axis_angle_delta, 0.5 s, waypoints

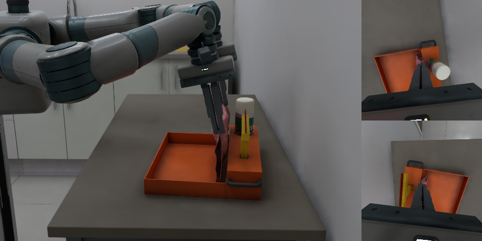R 584 -459 164, 20 -6 -98, -94 27 -21, 3. L 655 -209 162, 21 -5 -98, 94 -27 22, 3. Base. Camera 344 -1472 504, 14 95 -30, 99 -14 0

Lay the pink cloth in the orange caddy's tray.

right position: -9.0 2.6 -10.5; rotation: 0.37 0.92 0.11 1.2; gripper: 0.6
left position: -9.1 2.5 -10.3; rotation: 0.02 1.00 0.09 0.8; gripper: 0.5
base: 0.0 0.0 0.0
